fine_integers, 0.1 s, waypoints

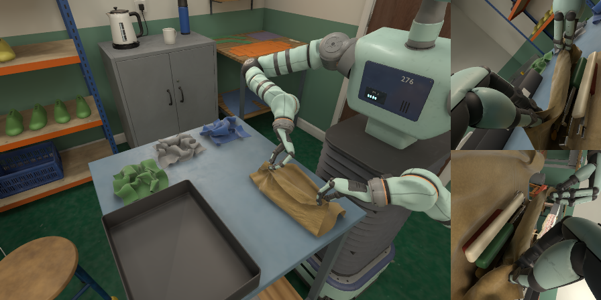R 459 -88 71, 72 0 -69, 0 100 0, 0, tips 12 31 105, 14 42 105, 3 40 104. L 441 86 75, 34 -38 -86, -58 64 -50, 0, tips 14 -36 106, 20 -43 106, 6 -40 106. Base. Camera 881 332 576, -42 -68 -60, -85 53 -1
45866,-8751,7147,41,23383,23,0,1170,3115,10509,1449,4239,10530,329,4009,10429,44076,8643,7522,-10258,26754,-7240,0,1444,-3569,10568,2004,-4317,10589,603,-4007,10597,0,0,0

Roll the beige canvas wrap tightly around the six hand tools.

44350,-8770,4782,-2,22181,-53,0,1422,4566,10005,1615,3049,10026,360,3763,10306,42162,8705,3927,-9438,26793,-7991,0,1547,-6158,9487,1529,-2625,9787,422,-3180,10129,-37,4,0
